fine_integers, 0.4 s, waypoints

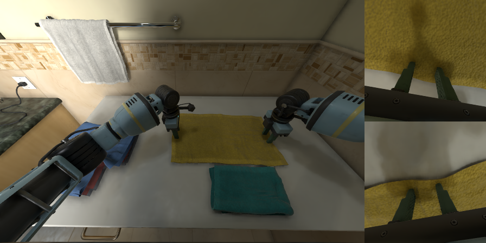R 561 -400 796, 0 -8 -100, -100 5 -1, 40. L 587 27 797, -1 -14 -99, -100 5 0, 39. Base. Head 0 46. Camera 212 0 1257, 70 0 -72, 0 -100 0
56120,-40003,79604,21240,-22369,979,3960,58652,2662,79656,20900,-22037,1498,3924,0,0,0,11,7977

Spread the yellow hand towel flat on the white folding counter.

56119,-40005,79309,21237,-22358,970,3259,58620,2694,79413,20918,-22066,1470,2211,-13,2,0,7,7977
